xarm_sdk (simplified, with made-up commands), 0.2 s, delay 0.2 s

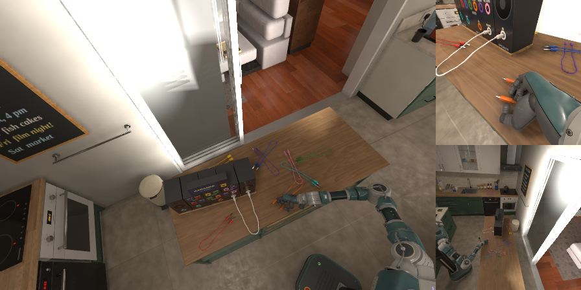R 567 -167 852, 9 55 -83, 99 -16 0, 12, tips 17 27 106, 17 66 108, 6 43 74, -10 40 66, -21 39 60. Base. Camera 549 236 2213, 41 -35 -84, -79 -59 -14
arm.set_servo_cartesian([567.5, -166.5, 852.1, -179.9, -33.8, 80.7])
arm.set_gripper_position(111)
arm.move_thumb(17.1, 27.3, 106.4)
arm.move_index(17.5, 66.3, 107.6)
arm.move_middle(6.1, 43.3, 74.3)
arm.move_ring(-9.8, 40.2, 66.1)
arm.move_little(-21.4, 39.0, 59.7)
base.move(0.0, 0.0, 0.0)

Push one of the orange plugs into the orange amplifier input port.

arm.set_servo_cartesian([567.6, -166.1, 847.2, -179.9, -33.8, 80.7])
arm.move_thumb(17.1, 26.8, 106.3)
arm.move_index(16.9, 66.4, 107.4)
arm.move_middle(6.0, 43.4, 74.5)
arm.move_ring(-9.8, 40.2, 66.7)
arm.move_little(-21.3, 39.1, 60.1)
base.move(0.1, 0.1, 0.0)
